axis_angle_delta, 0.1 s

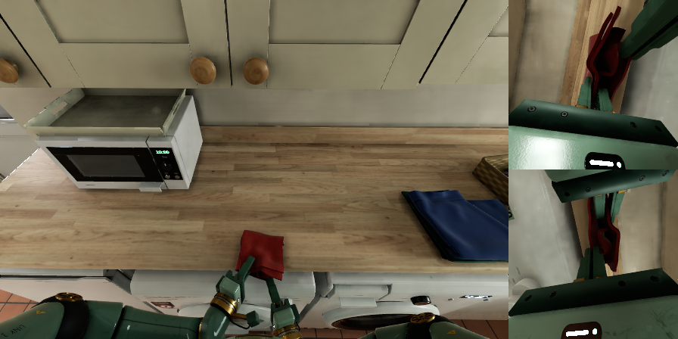R 296 -46 904, 96 26 -14, 13 4 99, 3. L 342 12 932, 87 -47 -16, -18 0 -98, 9. Base. Head 0 46. Camera 99 0 1583, 70 0 -72, 0 -100 0

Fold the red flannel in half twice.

right position: 0.0 0.0 -0.1; rotation: 0.32 -0.95 -0.01 0.1; gripper: 0.1
left position: 0.0 0.0 0.3; rotation: -0.03 1.00 0.04 0.3; gripper: 0.6
base: 0.0 0.0 0.0
